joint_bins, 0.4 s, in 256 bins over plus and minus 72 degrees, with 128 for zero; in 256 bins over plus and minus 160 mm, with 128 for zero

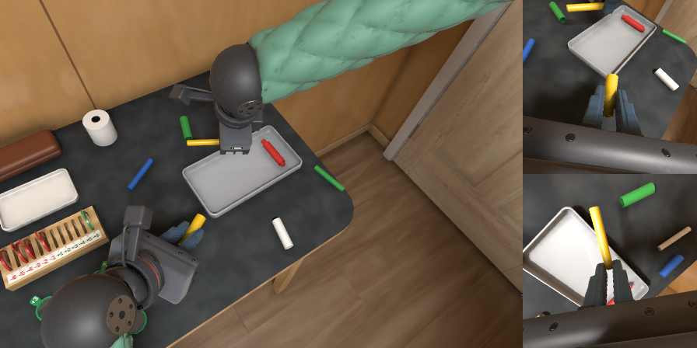R joints -31 123 9 103 97 -56 11, 731 -631 898, 16 -21 -96, 28 -93 25, 10. L joints 70 -4 -69 73 -87 62 -38, 745 -439 897, -19 -75 -64, -97 25 1, 16. Torso joints 555. Camera 632 -263 1419, 4 -51 -86, -98 -20 8

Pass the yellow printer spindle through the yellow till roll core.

142 119 120 144 109 136 95 0 132 112 132 97 144 149 89 0 128
